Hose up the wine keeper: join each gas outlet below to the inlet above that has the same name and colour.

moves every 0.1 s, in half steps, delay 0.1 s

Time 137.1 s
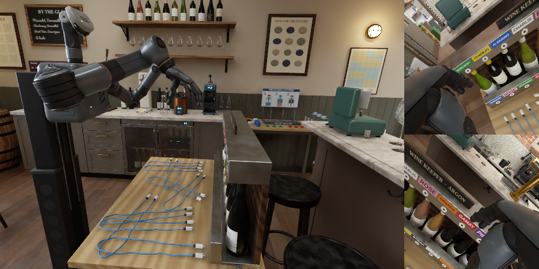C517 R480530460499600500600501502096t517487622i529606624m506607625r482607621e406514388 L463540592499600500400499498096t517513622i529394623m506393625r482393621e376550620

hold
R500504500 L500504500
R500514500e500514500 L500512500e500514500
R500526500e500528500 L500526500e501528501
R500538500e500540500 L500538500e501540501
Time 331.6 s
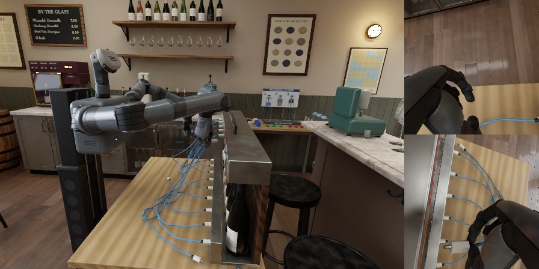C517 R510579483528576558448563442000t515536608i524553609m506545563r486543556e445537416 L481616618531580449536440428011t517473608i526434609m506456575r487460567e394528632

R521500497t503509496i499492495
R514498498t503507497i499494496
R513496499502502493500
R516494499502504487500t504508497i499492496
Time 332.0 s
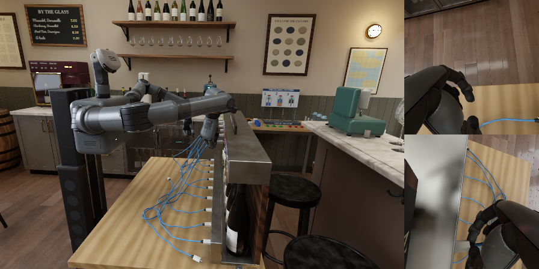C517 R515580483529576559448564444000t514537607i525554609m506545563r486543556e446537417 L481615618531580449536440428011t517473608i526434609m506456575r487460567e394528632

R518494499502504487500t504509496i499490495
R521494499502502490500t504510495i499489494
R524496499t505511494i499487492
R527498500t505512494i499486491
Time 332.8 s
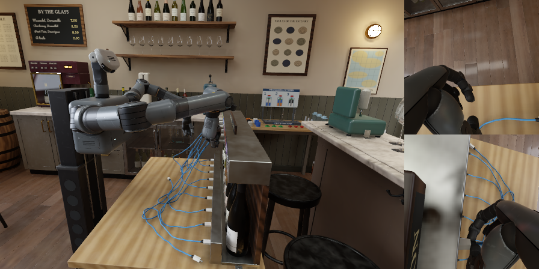C517 R517578483535573559451568445000t514539606i525556610m506545563r486543556e446537417 L480615618531580449536440428011t517473608i526434609m506456575r487460567e393528632

hold
R507502502
R497500500m500500501
R497500500t504505497i499490494m500499503r500499502 L507504502
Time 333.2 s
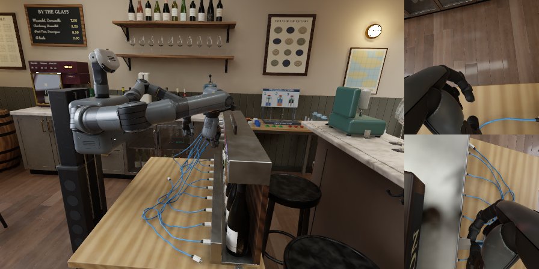C517 R517578483536573559451568445000t514539607i525555610m506545563r486543556e445537416 L480615618531580449536440428011t517473608i526434609m506456575r487460567e393528632

Rt503496500i500502498m500498507r500499505 L503502500
Rt503489502i501510499m500500508r500498509
Rt502488502i501511499m500501507r500499508
Rt502489502i501509500m500500506
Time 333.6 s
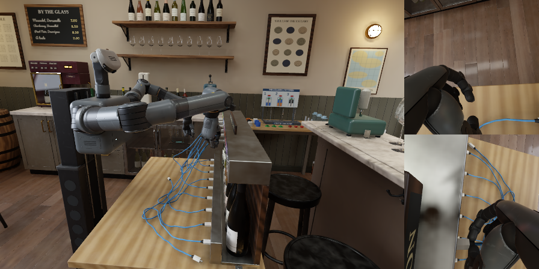C517 R517578483536573559451568445003t517533607i525561609m506544570r487541563e445536415 L481615618531580449536440428011t517473608i526434609m506456575r487460567e393528632

Rt500495500i500503500r500500502
Rt500500499
hold
hold
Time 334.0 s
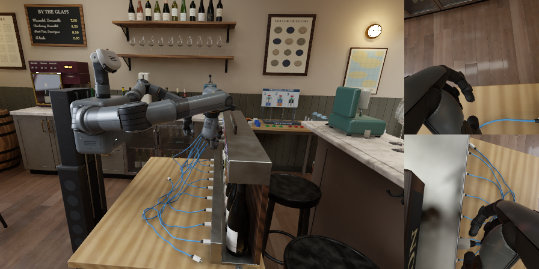C517 R517578483535573559451568445012t517526608i526566609m506543575r487540566e445536415 L481616618531580449536440428011t517473608i526434609m506456575r487460567e393528632

R496498498
R488488490
R475476476
R455468463
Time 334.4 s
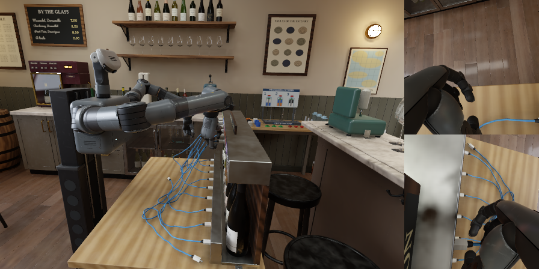C517 R515577481535573559451568445011t517527608i526566609m506543575r487540566e443535413 L481616618531580449536440428011t517473608i526434609m506456575r487460567e393528632

R434468452499498501500
R416470442491498503500
R405478433487498504500
R414496419484496504500
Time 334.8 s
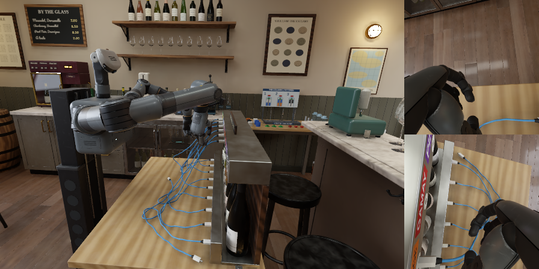C517 R500570470535575556452566442011t517527608i526566609m506543575r487540566e430532400 L481615618531580449536440428011t517473608i526434609m506456575r487460567e393528632

R429514405481494504500
R445532393480494505500e421490456
R460542390480494505500
R467546388477494505500
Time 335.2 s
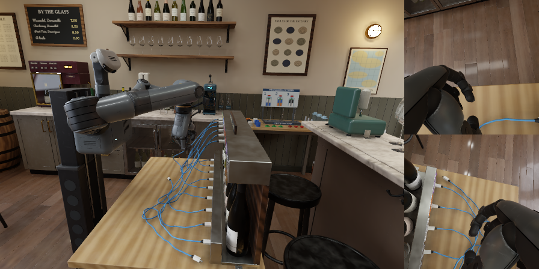C517 R485574449532582547453557432011t517527608i526566609m506543575r487540566e412530390 L481616618531580449536440428011t517473608i526434609m506456575r487460567e393528632

R470548391477496505500
R474554393476496503500
R480562399476494503500
R491578410476494503500
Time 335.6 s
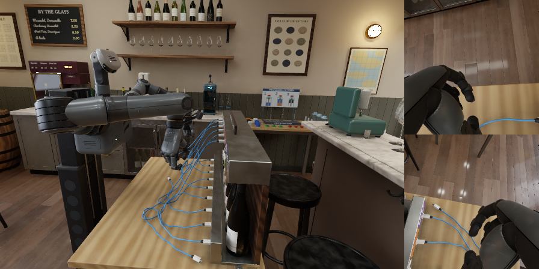C517 R479588422527591532455541421011t517527608i526566609m506543575r487540566e400531385 L481615618531580449536440428011t517473608i526434609m506456575r487460567e393528632

R504594422477496502500
R517604436477496502500
R525608450479496501500
R531612460477496499500e546534506
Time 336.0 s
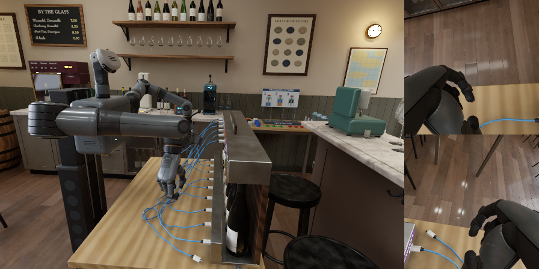C517 R480607408525595519457528414011t517527608i526566609m506543575r487540566e403536385 L481615618531580449536440428011t517473608i526434609m506456575r487460567e393528632

R534616466479496498500e558540512
R541616476480496499500e566550518
R542618486483498499500e568560524
R534612496486498499500e563560526
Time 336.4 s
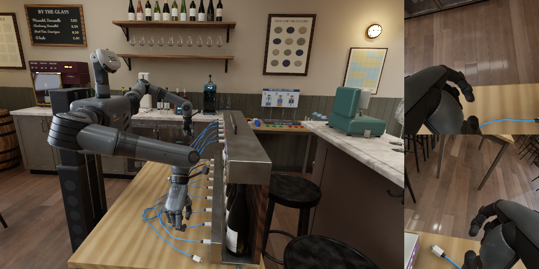C517 R488632400524597505460515410011t517527608i526566609m506543575r487540566e416546389 L481615618531580449536440428011t517473608i526434609m506456575r487460567e393528632

R523598501490498498500
R511580503
R503558503
R500532503
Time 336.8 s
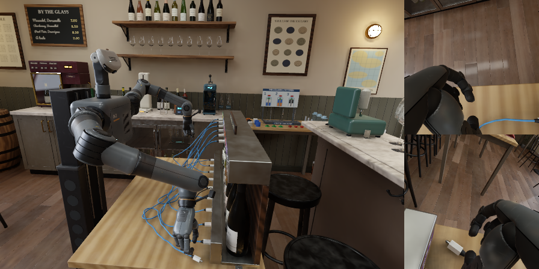C517 R491652400524597500461509408011t517527608i526566609m506543575r487540566e423556393 L481616618531580449536440428011t517473608i526434609m506456575r487460567e393528632

hold
hold
L500500500
hold
hold
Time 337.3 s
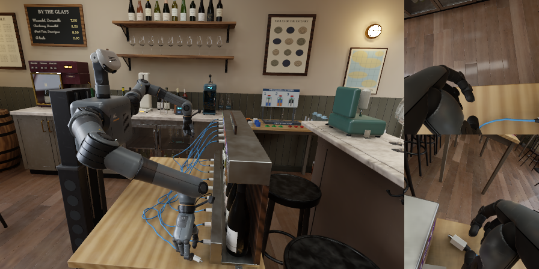C517 R491654400524597500461510409011t517527608i526566609m506543575r487540566e424557393 L481615618531580449536440428011t517473608i526434609m506456575r487460567e393528632

R497510497499506501500
R496520496499512501500
R496526496500514500500
R494530497500514500500t500503500i500498500
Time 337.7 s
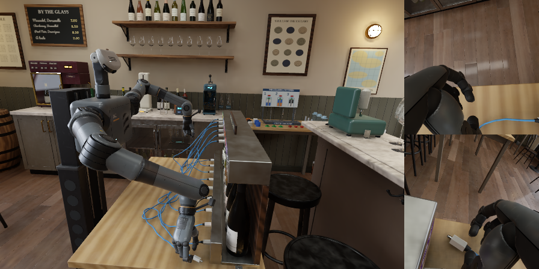C517 R491657399524597498455509411011t518526608i526566609m506543575r487540566e425559394 L481615618531580449536440428011t517473608i526434609m506456575r487460567e393528632

R494528497500512500500t500505500i500495500
R497526497499508501500
Ri500495500
R501504501500502500500i500496501
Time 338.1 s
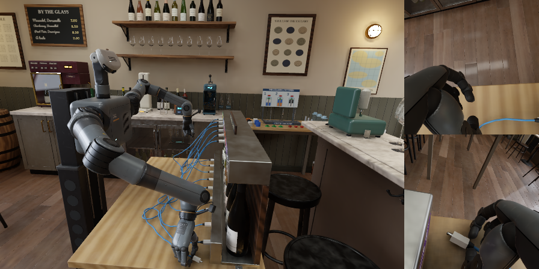C517 R490661398524597496449509415004t518531608i525561608m506543575r487540566e426562396 L481615618531580449536440428011t517473608i526434609m506456575r487460567e393528632

Rt500501500
Rt500502500i500496501
Rt500499499i500500501
Rt500504498i499496498m500500498r500500499
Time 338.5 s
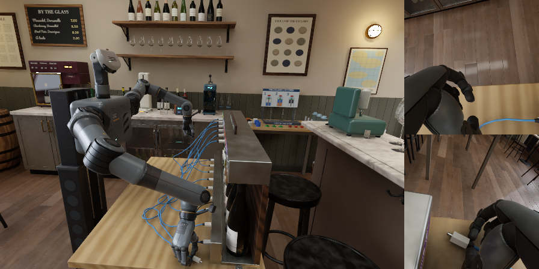C517 R490661398524597495448509415002t518532608i525557609m506543575r487540566e426562396 L481615618531580449536440428011t517473608i526434609m506456575r487460567e393528632

Rt501509496i499492496m500500497r500500497
Rt501513495i499489494
Rt501509496i499492496m500500497r500500497
Rt502510496i499491496m500500497r500500497
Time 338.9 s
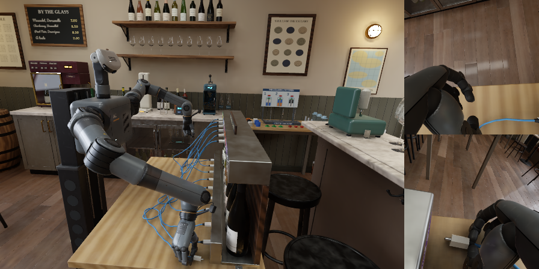C517 R490662399524597496448509415000t517536606i525554607m506543571r487540563e426562396 L481615618531580449536440428011t517473608i526434609m506456575r487460567e393528632

Rt502509497i499492497m500500497
Rt502508497i500493497m500500497r500500497
Rt502510496i499491496m500500497
Rt502511495i499490494m500500497r500501497
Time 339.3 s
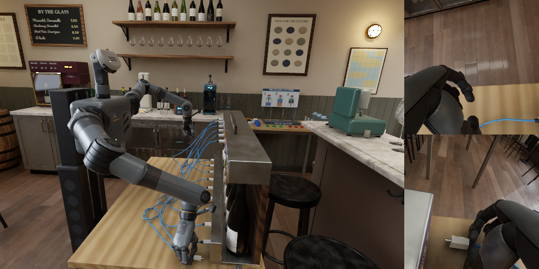C517 R490661399524597496448509415000t517536606i525554607m506544568r487540560e426562396 L481615618531580449536440428011t517473608i526434609m506456575r487460567e393528632

Rt502512495m500500497
Rt503512495i499489494m500500497r500501498
R500492500m500501498r500501498
R497474500
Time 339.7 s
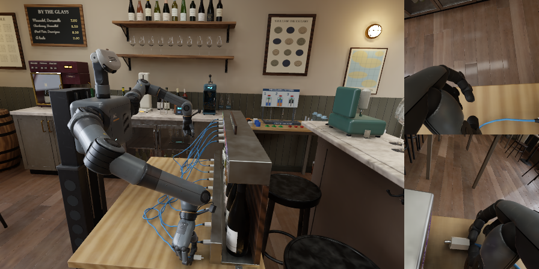C517 R490661399524597496448509415000t516536607i525553608m506544564r487542557e426562396 L481616618531580449536440428011t517473608i526434609m506456575r487460567e393528632

R490450504t503510496i499491495m500501499r500501499
R478432509t502507497i499494497
R465420516507500499500
R457406524516498499500t503508497i500493496
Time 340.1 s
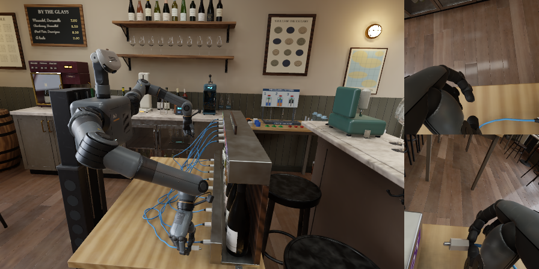C517 R486647401525597498449511415000t516536607i525553608m506545563r486543556e420553391 L481616618531580449536440428011t517473608i526434609m506456575r487460567e393528632

R455398531524498499500t503509496i499492495
R460394537528498498500t503511495i499490494
R466392540533498497500t503512494
R470394541534498498500t503513494i499488493
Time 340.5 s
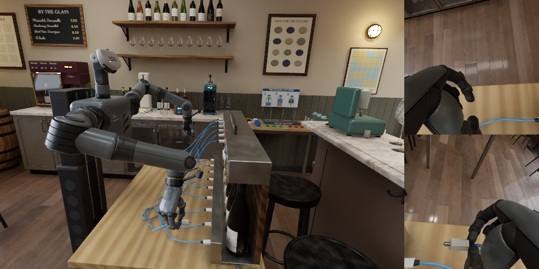C517 R478625409527595517450529418000t515536607i524553608m506545563r486543556e405541385 L481615618531580449536440428011t517473608i526434609m506456575r487460567e393528632

R477394543537498499500
R484394545537498499500t504513494
R497394547535498500500
R509394548534498498500
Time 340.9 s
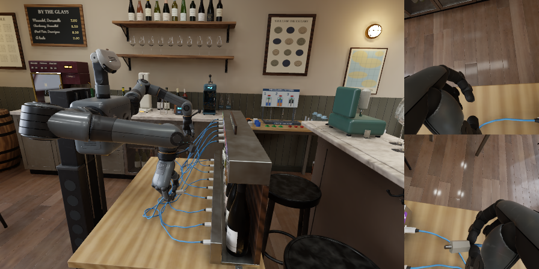C517 R474601420528587541452550428000t514537607i524553609m506545563r486543556e394533384 L481615618531580449536440428011t517473608i526434609m506456575r487460567e393528632

R529400549530500500500
R548406551526500498500e541494509
R562426549518500499500
R571450541
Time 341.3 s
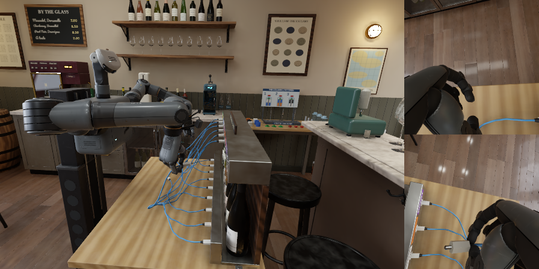C517 R485580432528577557452563438000t514537607i524553609m506545563r486543556e401531386 L481615618531580449536440428011t517473608i526434609m506456575r487460567e393528632

R567472531
R557490521
R538500511
hold
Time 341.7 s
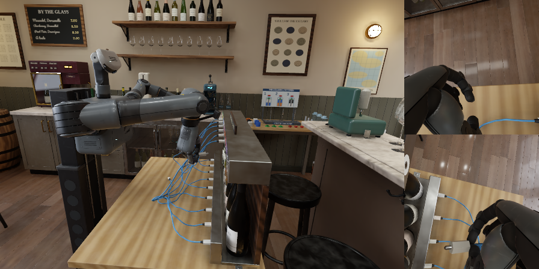C517 R496578436528577557452563439000t514537607i524553609m506545563r486543556e414534390 L481616618531580449536440428011t517473608i526434609m506456575r487460567e393528632

Rt504511495i499490494
Rt504507497i500493496
Rt504506498i500494497
hold
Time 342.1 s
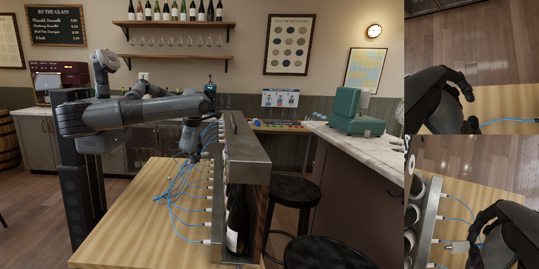C517 R496578436528577557453563439000t515536608i524553609m506545563r486543556e414534390 L481615618531580449536440428011t517473608i526434609m506456575r487460567e393528632

R506500500
R521502497503502503500t503507497
R540506493503504506500
R551508493503504509500
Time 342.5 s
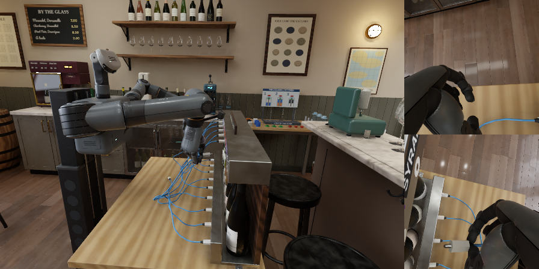C517 R501578435527577558450562440000t515536608i524553609m506545563r486543556e418535391 L481615618531580449536440428011t517473608i526434609m506456575r487460567e393528632

R554508494503504509500i499493496
R544506495503504506500t503509496i499492495
R530504497500504503500t504511495i499490494
R519500496500502500500t504512494i499489493
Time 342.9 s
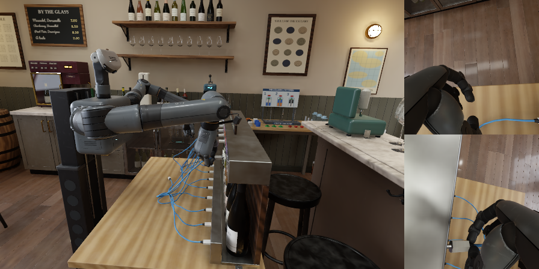C517 R510580435525577558445561443000t515537608i524553609m506545563r486543556e427537397 L481616618531580449536440428011t517473608i526434609m506456575r487460567e393528632

R514498498502502496500t503508497i499493496
R514494501502504487500t503507497
R517492501502504485500t504508496i499492495
R520494501502502485500t504509496i499490494
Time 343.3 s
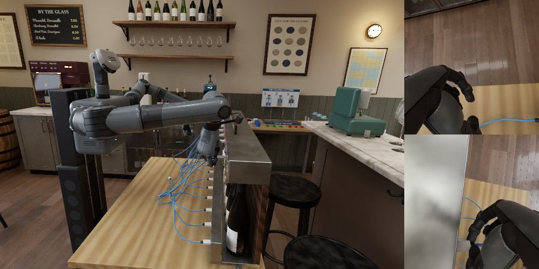C517 R512579434531575558448565444000t514538607i525554610m506545563r486543556e427537396 L481615618531580449536440428011t517473608i526434609m506456575r487460567e393528632

R524496502502500487500t505510495i499488493
R527496502t505510495i499486492 L504502502
R530498505t506511494i499485490
Ri499484490
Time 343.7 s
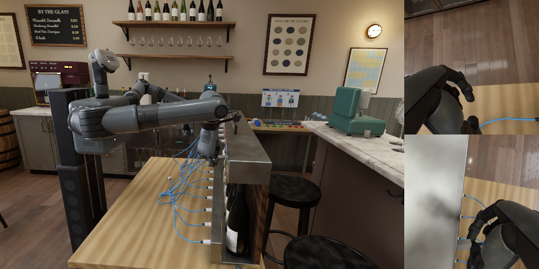C517 R513578434535573559451568445000t513540607i525556611m506545563r486543556e427537396 L480615618531580449536440428011t517473608i526434609m506456575r487460567e394528632

R524500505 L507506502
hold
hold
R508500503
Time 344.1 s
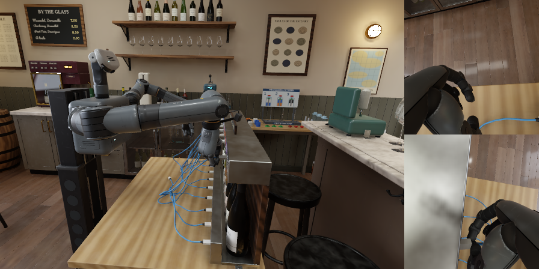C517 R513578434535573559451568445000t514540606i525556610m506545563r486543556e427537396 L480615618531580449536440428011t517473608i526434609m506456575r487460567e393528632

R499502501
R497502503t504505497i499490493m500500502r500499502
R500500503t503495501i500501497m500500506r500499505 L503502500
R500500503500500500500t503489502i501509499m500498509r500498509 L501500499
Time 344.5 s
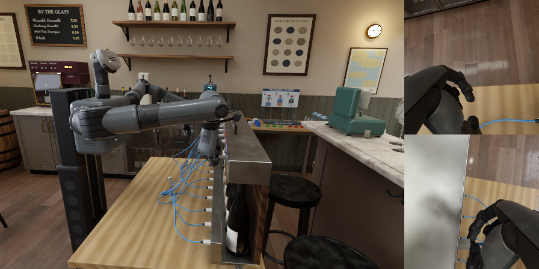C517 R513578435535573559452568445000t515537607i525557609m506544567r487542560e425537395 L481615618531580449536440428011t517473608i526434609m506456575r487460567e393528632

Rt503487502i501511499m500499508r500499508
R500500500t502488502i501510500m500500506
Rt501494500i500504500r500500502 L503500497
Rt500500499
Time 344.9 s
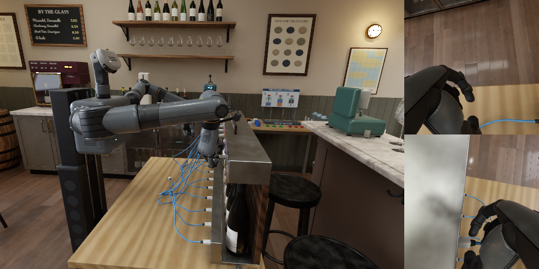C517 R513578435535573559451568445014t518525608i526567609m506544575r487541566e425537395 L481616618531580449536440428011t517473608i526434609m506456575r487460567e393528632

R499500499i500499500
hold
R499498499 L499500501
R489488494 L498500504
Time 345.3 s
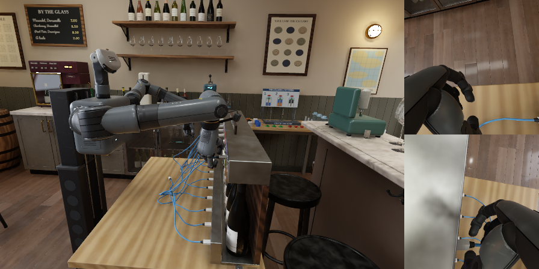C517 R513578434535573559451568445012t518527607i526566609m506544575r487541566e425537395 L481615618531580449536440428011t517473608i526434609m506456575r487460567e394528632

R472476488 L499500501
R447466490500498500500e456478479
R424464500499492501500e440474474
R405466518494482503500
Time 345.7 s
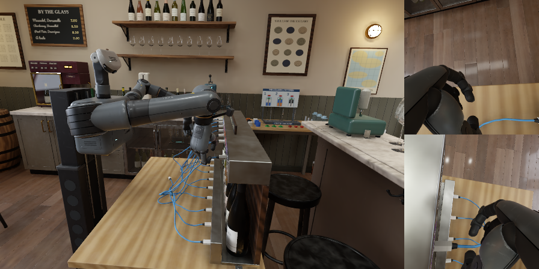C517 R502572433534573559453568444011t518527607i526566609m506544575r487541566e416533391 L481615618531580449536440428011t517473608i526434609m506456575r487460567e394528632

R395472534490472501500
R392486551487466501500
R396502564487462501500
R402520574487456501500 L499500501
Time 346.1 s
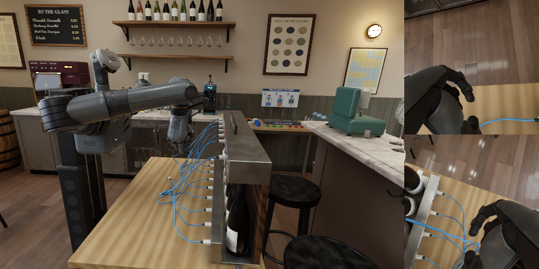C517 R476569445518579559471561427011t518527607i526566609m506544575r487541566e404529387 L481616618531580449536440428011t517473608i526434609m506456575r487460567e394528632

R411532577486454499500 L500500500
R416540580486452497500
R419544583485452495500
R420546585485450495500e541502511
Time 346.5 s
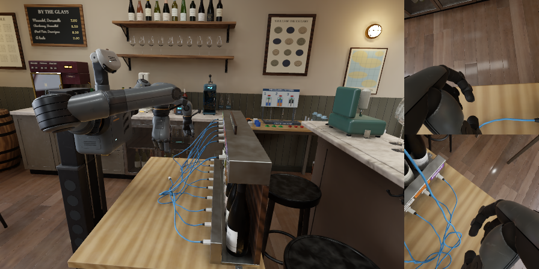C517 R460577460503584553497554416011t518527607i526566609m506544575r487541566e405529387 L481616618531580449536440428011t517473608i526434609m506456575r487460567e394528632

R423546585485448492500e557500521
R425548586486446491500
R429550588489446488500
R443556591491446487500
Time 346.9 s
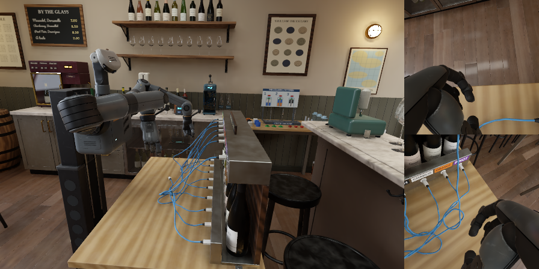C517 R443588479490590542535543417011t518527607i526566609m506544575r487541566e421531394 L481615618531580449536440428011t517473608i526434609m506456575r487460567e393528632

R457562595489446485500
R476568598492448486500e615520615
R489574600494448484500e597524623
R496576599495450483500
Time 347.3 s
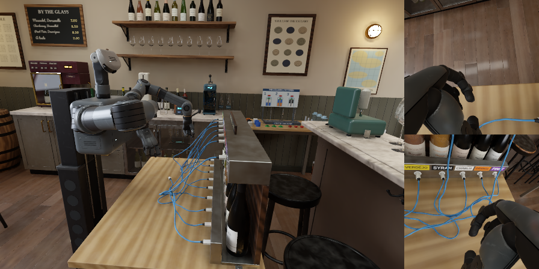C517 R436606503486595529573530438011t518527607i526566609m506544575r487541566e446536418 L481616618531580449536440428011t517473608i526434609m506456575r487460567e393528632

R500576600498452483500
R502576599499452484500
R505576596501454486500
R513580597502458485500
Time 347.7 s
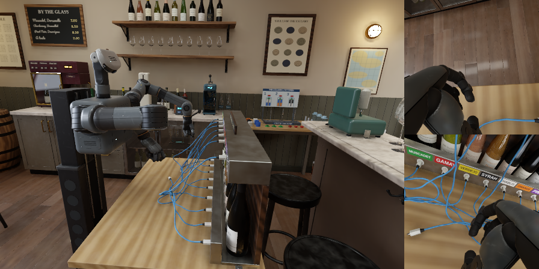C517 R437623524488597523593520468011t518527607i526566609m506544575r487541566e456543444 L481616618531580449536440428011t517473608i526434609m506456575r487460567e394528632

R526580593503460486500
R548576581505462487500
R567574563503468489500
R562580541503476492500
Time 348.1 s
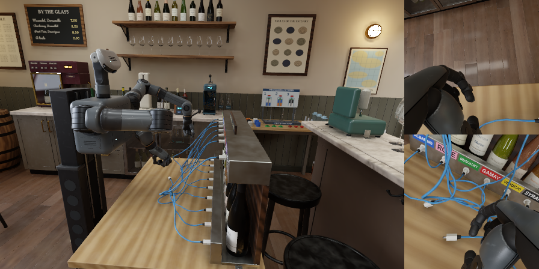C517 R445638539490597521599512492011t518527607i526566609m506544575r487541566e457550457 L481616618531580449536440428011t517473608i526434609m506456575r487460567e394528632

R547582522503484494500
R528572510503492497500
R513556502
R504532499
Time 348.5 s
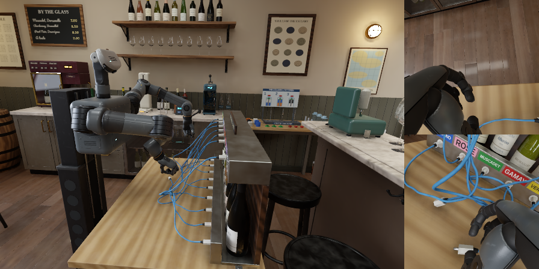C517 R451654542491597522600509500011t518527607i526566609m506544575r487541566e456558460 L481616618531580449536440428011t517473608i526434609m506456575r487460567e394528632

R503510497
R503502497
hold
hold
hold
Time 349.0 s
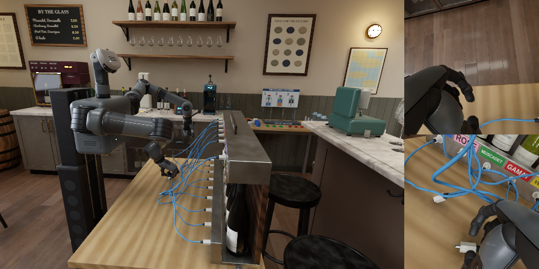C517 R452654542491597522600509499011t518527607i526566609m506544575r487541566e456559460 L481616618531580449536440428011t517473608i526434609m506456575r487460567e394528632

hold
R501498499
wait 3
R503510489500504500500
R508520479499508499500t500502500i500498500
R506524483499510499500t500504500i500495500
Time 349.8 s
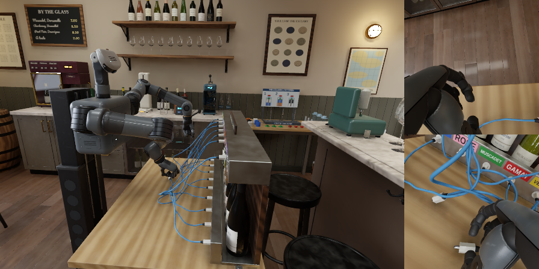C517 R452656541492597522600509497011t518527607i526566609m506544575r487541566e456560459 L481616618531580449536440428011t517473608i526434609m506456575r487460567e394528632

R503524494499508499500
R500516500t500503500i500495500
R500504500500502500500i500495500
Rt500502500i500495500
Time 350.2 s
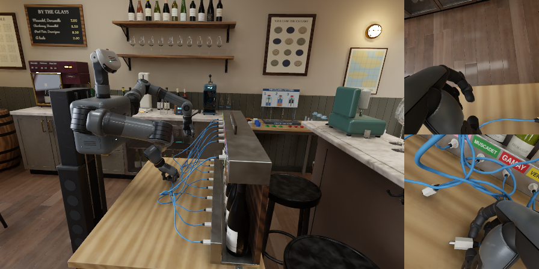C517 R453660539494597522599508493005t518531607i525560609m506544575r487541566e455562460 L481616618531580449536440428011t517473608i526434609m506456575r487460567e394528632

Rt500498500i500499500
Rt500504498i499495497m500500499r500500499
Rt501509496i499491495m500500497r500500497
Rt502514494i499488493
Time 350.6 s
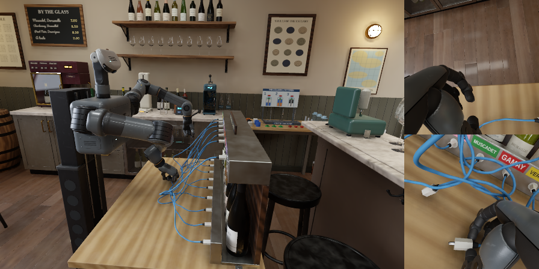C517 R453660539494597522599508492003t517531607i525557608m506544574r487541566e455562460 L481616618531580449536440428011t517473608i526434609m506456575r487460567e394528632

Rm500500497r500500497
Ri499489494m500500497r500500497
Rt502510496i499490495m500500497
Rt502507498i500493497m500500497r500500497
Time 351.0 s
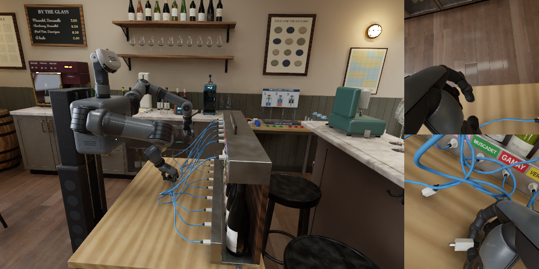C517 R453660539494597522599508492001t516532607i525556608m506544570r487541562e455562460 L481616618531580449536440428011t517473608i526434609m506456575r487460567e394528632

Rt502505498i500495498m500500497
Rt502506498i500494498m500500497r500500497
Rm500500497
Rm500500497r500501498
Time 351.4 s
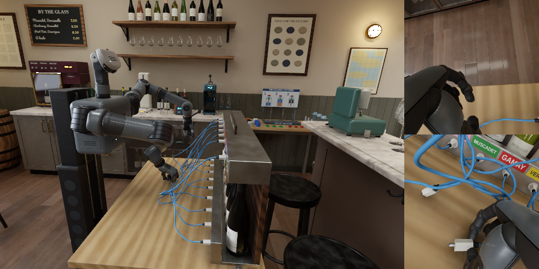C517 R453660539494597522599508492002t516532607i525557609m506544567r487541559e455562460 L481616618531580449536440428011t517473608i526434609m506456575r487460567e394528632

hold
Rt502505499i500497498m500500501r500500501
Rt501501499i500502499m500500506r500499505
Rt501498500i501506500m500500509
